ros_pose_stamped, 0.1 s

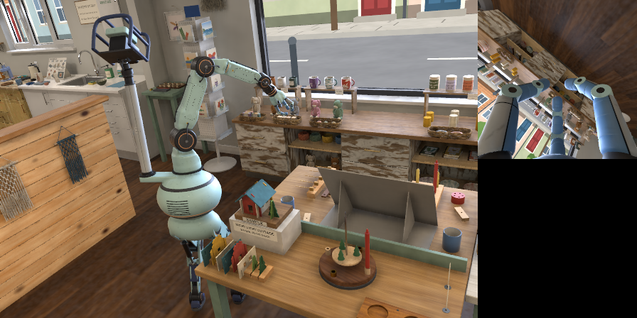R 396 -490 253, 37 -43 -82, 37 88 -30, 29, tips 0 -22 147, 19 11 146, -20 11 147. Base. Camera -1746 -805 987, 87 26 -42, 22 -96 -14
pose: {position: {x: 0.3962, y: -0.4902, z: 0.2532}, orientation: {x: 0.148, y: 0.943, z: -0.195, w: 0.226}}
gripper: {position: 0.0287}
thumb: {thumb_x: 0.0000, thumb_y: -0.0223, thumb_z: 0.1467}
index: {index_x: 0.0191, index_y: 0.0110, index_z: 0.1463}
middle: {middle_x: -0.0196, middle_y: 0.0114, middle_z: 0.1465}
base: {forward: 0.0000, left: 0.0000, turn_left: 0.000}

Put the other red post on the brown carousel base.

pose: {position: {x: 0.3950, y: -0.4902, z: 0.2538}, orientation: {x: 0.148, y: 0.943, z: -0.195, w: 0.227}}
gripper: {position: 0.0289}
thumb: {thumb_x: 0.0000, thumb_y: -0.0224, thumb_z: 0.1467}
index: {index_x: 0.0189, index_y: 0.0106, index_z: 0.1456}
middle: {middle_x: -0.0192, middle_y: 0.0111, middle_z: 0.1465}
base: {forward: 0.0507, left: -0.0279, turn_left: -0.059}
